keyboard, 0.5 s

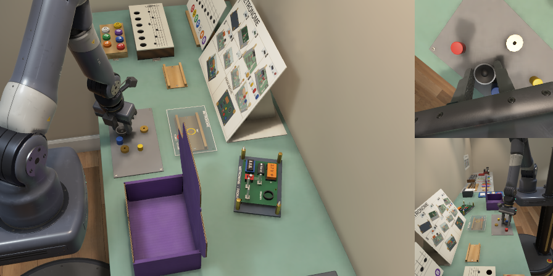R -229 1027 1041, 8 97 24, 94 0 -35, 35. Base. Camera 1054, 2 71 70, 100 -3 0

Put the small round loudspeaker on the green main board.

> d12 r19 s1 e3 x35
